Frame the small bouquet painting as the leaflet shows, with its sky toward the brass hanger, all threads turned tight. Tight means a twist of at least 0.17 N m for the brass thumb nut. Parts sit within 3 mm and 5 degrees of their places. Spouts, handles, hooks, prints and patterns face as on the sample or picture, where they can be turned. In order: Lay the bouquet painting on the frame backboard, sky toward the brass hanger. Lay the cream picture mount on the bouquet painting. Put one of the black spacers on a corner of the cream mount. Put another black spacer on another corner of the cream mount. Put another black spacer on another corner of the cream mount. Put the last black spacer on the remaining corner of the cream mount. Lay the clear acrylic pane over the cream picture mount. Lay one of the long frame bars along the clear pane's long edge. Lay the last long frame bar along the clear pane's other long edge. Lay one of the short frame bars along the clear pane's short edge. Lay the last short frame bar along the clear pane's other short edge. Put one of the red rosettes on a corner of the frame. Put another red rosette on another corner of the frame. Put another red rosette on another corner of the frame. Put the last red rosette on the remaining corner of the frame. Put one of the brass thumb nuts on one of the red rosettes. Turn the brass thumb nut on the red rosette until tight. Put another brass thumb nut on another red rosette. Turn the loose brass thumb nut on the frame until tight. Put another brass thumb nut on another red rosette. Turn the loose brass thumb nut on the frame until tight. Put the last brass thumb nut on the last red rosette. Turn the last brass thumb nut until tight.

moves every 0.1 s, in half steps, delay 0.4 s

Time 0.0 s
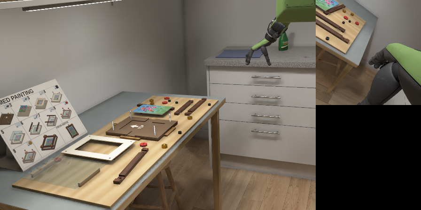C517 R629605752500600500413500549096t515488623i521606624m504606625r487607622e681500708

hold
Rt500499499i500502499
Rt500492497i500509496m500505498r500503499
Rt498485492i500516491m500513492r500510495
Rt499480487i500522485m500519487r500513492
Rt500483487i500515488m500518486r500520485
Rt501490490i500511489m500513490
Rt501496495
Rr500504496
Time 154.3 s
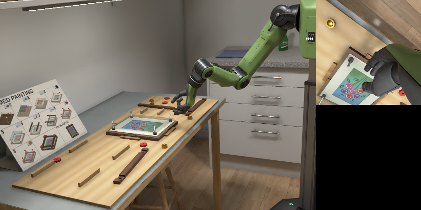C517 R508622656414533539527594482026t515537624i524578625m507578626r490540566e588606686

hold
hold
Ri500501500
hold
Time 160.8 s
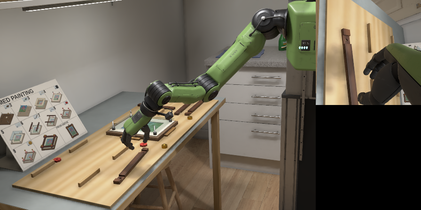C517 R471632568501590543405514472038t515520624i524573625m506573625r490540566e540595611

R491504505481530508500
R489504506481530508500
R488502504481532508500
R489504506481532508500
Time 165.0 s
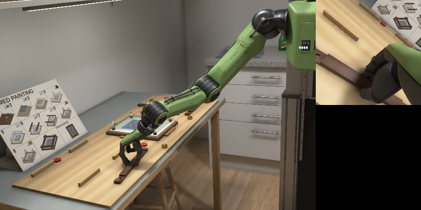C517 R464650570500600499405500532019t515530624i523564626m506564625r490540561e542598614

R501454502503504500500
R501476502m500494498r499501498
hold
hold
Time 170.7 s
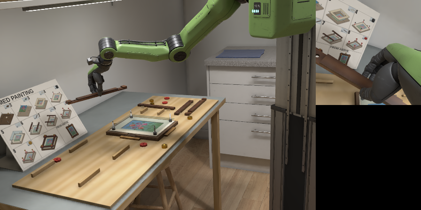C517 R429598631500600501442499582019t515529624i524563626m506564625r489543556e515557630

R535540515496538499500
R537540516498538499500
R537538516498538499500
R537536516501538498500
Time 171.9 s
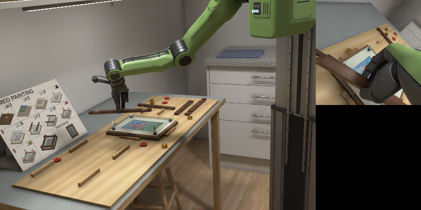C517 R451622640499600498519502598019t515529624i524563626m506564625r489543556e519562627

R523536508504516501500
R512524502502508501500
hold
R498500499500500500500
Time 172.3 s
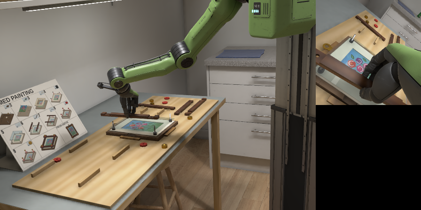C517 R459630644500600504541497591019t515529624i524563626m506564625r489543556e520564626

hold
R500498500
hold
R500500500
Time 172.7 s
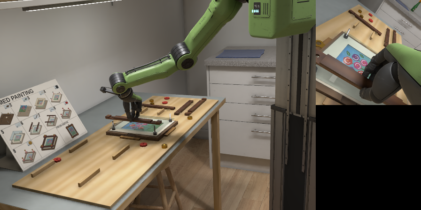C517 R461633644500600504545497589019t515529624i524563626m506564625r489543556e521564625

R500506500
R500510500498498499500
R500514500
R500514500498500499500
R500514500497500501500
R500514500
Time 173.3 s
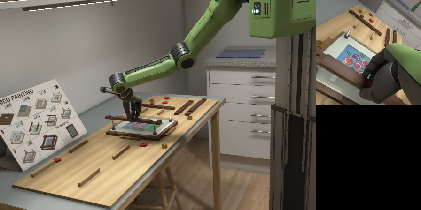C517 R461634644500600504544497590019t515529624i524563626m506564625r489543556e520564625

hold
hold
Rt502514496
R500500500
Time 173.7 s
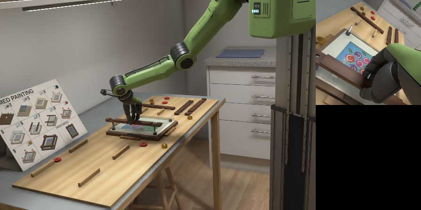C517 R461637644500600502544498590019t515529624i524563626m506564625r489543556e520564624

hold
R500502500
R500512500497500501500
R500522500
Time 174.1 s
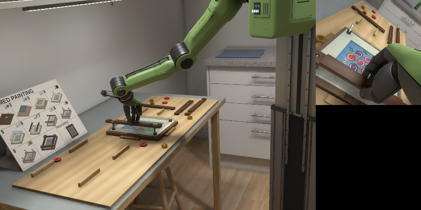C517 R461638644499600502544499590019t515529624i524563626m506564625r489543556e520564623

R500522500497500501500
R501518498497500501500
R501510498
hold
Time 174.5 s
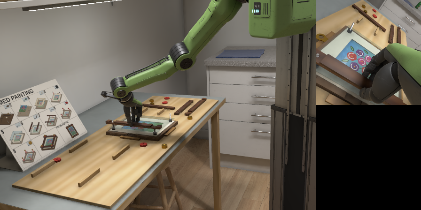C517 R461640644499600501544500590019t515529624i524563626m506564625r489543556e519564622

hold
R500500500t502511497i499494498m500495498
Rt501504499i500498499m500498499
Rt500499500i500501500m500501500
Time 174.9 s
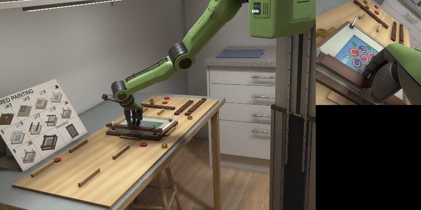C517 R461643644499600499544501590019t515529624i524563626m506564625r489543556e518564621

Rt500498500i500502500m500502500
Rt500497500i500503500m500503500
Rt500496500i500504500m500504500
Rt500493500i500508500m500507500r500498504
Rm500506500r500499505
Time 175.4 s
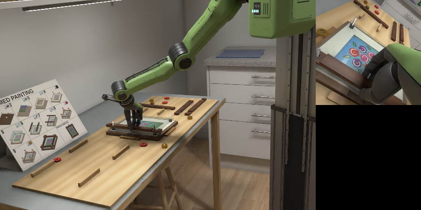C517 R461643644498600499544501590023t515527625i524565626m506565625r489543556e518564621

Rt500497500r500499505
Rt500499500m500502500r501499506
R500498500
R500486500503500499500r500499504
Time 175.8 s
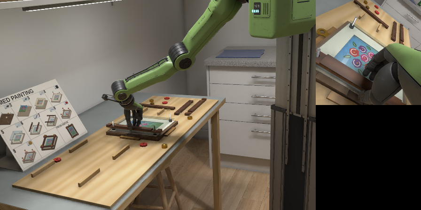C517 R461643644498600499544501590036t515521625i524572626m506571625r489542559e518564621

R500472500504500499500
R500460500505500498500r500500501
R500454500505498498500
R500458500505498498500
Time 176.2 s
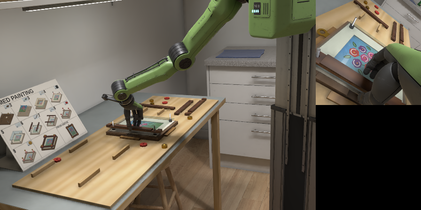C517 R461642644499600500544501590038t515520625i524574626m506573625r490540565e519564622

R501466498
R501480498503498499500
hold
R500500500500500500500
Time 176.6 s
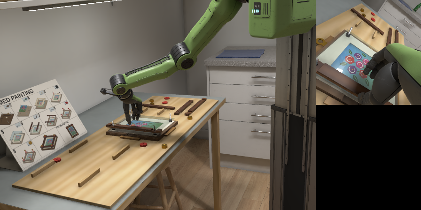C517 R461633644500600504543497590038t515520625i524574626m506573625r490540566e521564625

hold
R501500503
R511500523506496502500
R521498548511492506500
